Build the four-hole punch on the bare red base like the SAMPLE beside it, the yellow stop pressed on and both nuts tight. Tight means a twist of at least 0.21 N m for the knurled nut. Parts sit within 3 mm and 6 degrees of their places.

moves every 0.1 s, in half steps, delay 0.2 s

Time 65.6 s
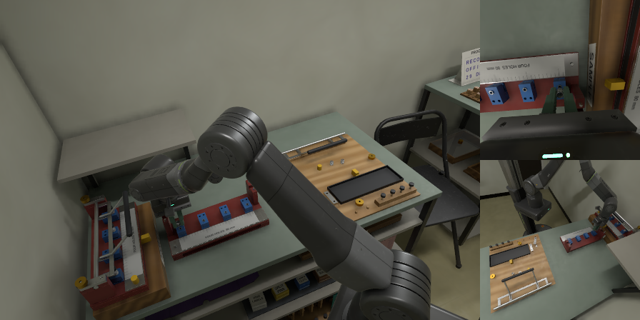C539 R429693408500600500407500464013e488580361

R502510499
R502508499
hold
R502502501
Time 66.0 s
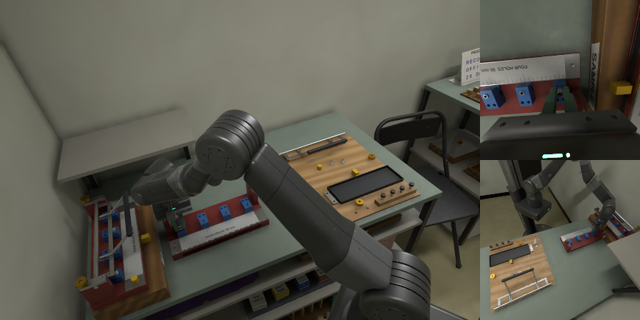C539 R429696408500600500407500464013e487582362

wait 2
R501500498
hold
R502500499500500500510
R502500499500500500507
hold
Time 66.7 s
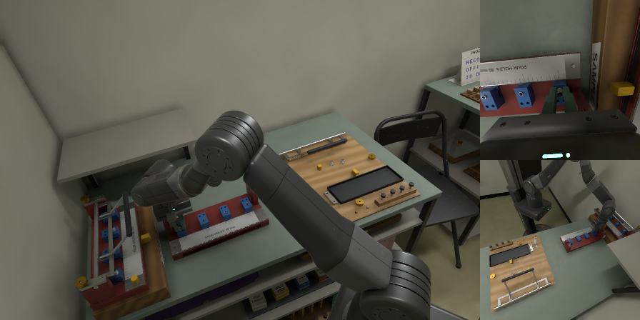C539 R429697408500600500407500464013e486582362

hold
hold
hold
hold
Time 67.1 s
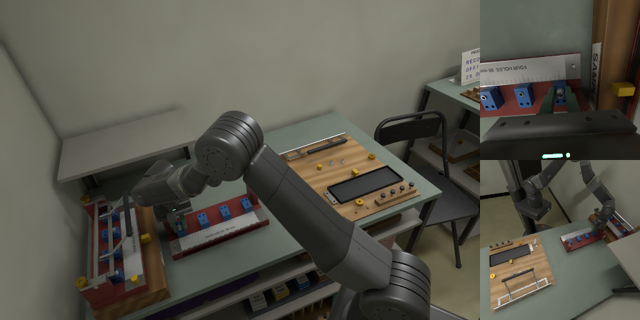C539 R429697408500600500407500464020e486582362

hold
R504474501
R512452502
R535440508
R562444515500500500506
R591458523
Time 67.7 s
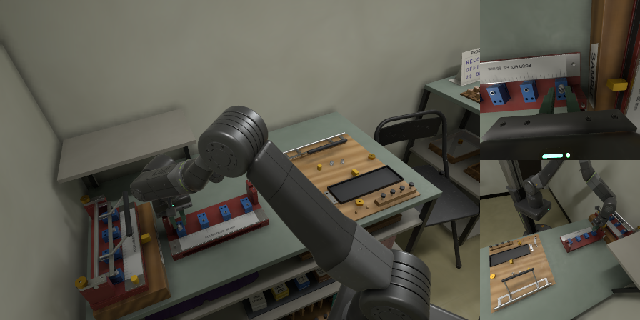C539 R430691408500600500407500464020e488579361

R613478527
R623496528
R623508528
R623512528
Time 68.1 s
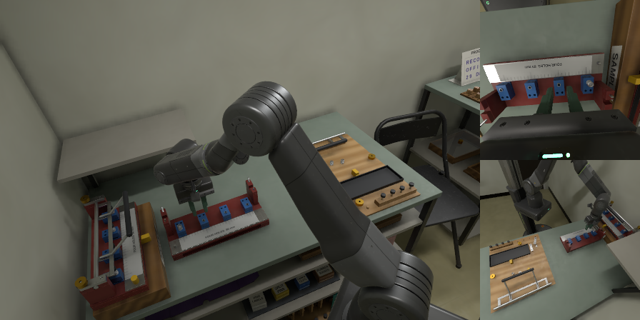C539 R451684414499600500407500464026e501569362

R622512530
R622512530
R623514528
R623514528
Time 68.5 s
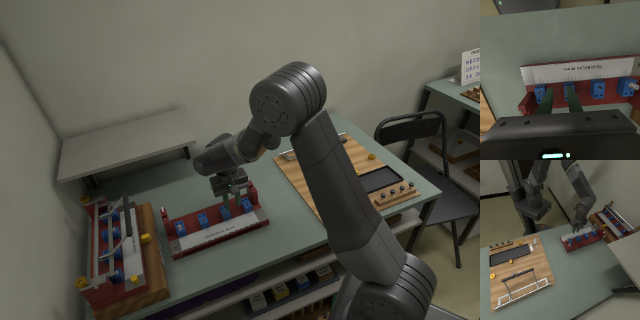C539 R477687420499600500407499464026e513563366

R623514528
R623514528
R623512528
R623512528
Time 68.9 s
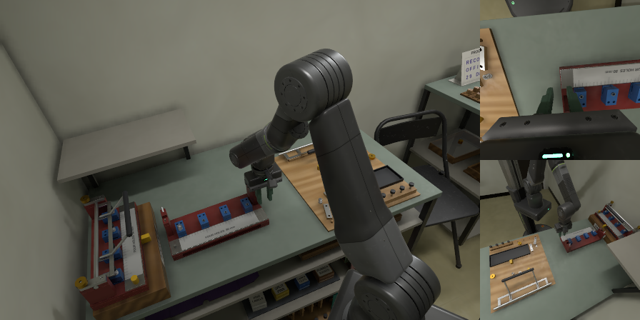C539 R503690427499600500407499464026e524561371

R621514530
R617514527
R611516527
R596520522
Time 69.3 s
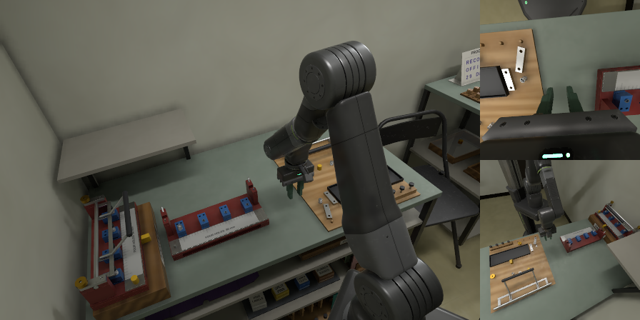C539 R529693434499600500407499464026e535560378

R575528516
R547532510
R524530505
R508518500
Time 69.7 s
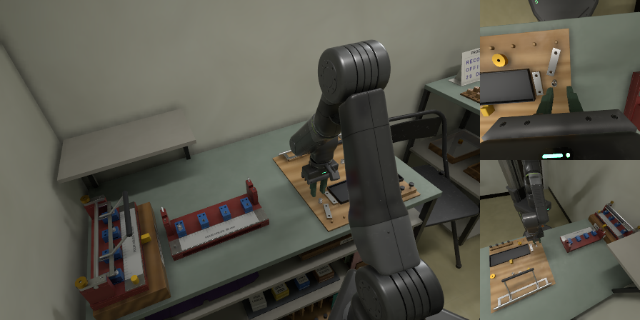C539 R548699438499600500407499464026e544563385

hold
hold
hold
R498510499
R498520499
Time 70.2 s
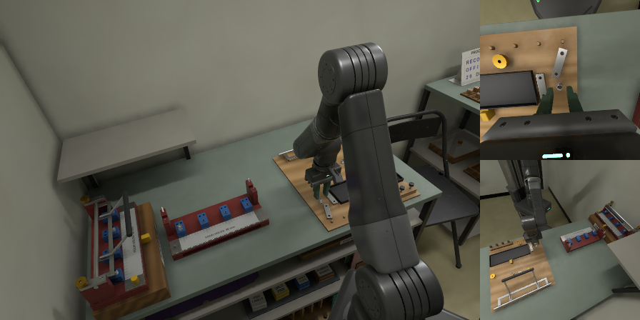C539 R550702439500600500407500464026e545565389

R501526498
R501526498
R501522498
R499516498
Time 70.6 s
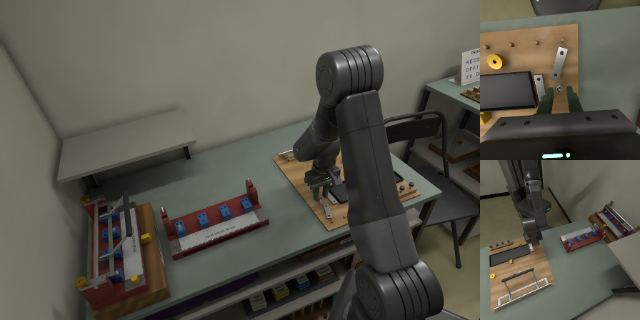C539 R550706439500600500407500464026e544567391

R501508498
R501502498
hold
R499498498500500500474
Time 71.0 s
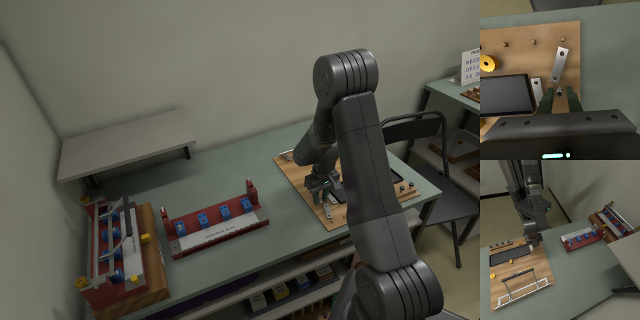C539 R550710439500600500407500464026e544570394

hold
hold
hold
hold
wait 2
